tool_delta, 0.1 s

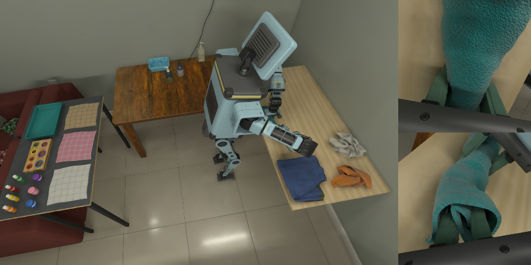R 552 1363 929, -13 55 83, 49 -69 53, 15. L 524 1389 1026, 1 100 -4, -99 1 -16, 33. Base. Camera 2207, -3 83 55, 100 4 0

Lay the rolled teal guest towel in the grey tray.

R500500500501500500493 L500500500500500500490 B500500500
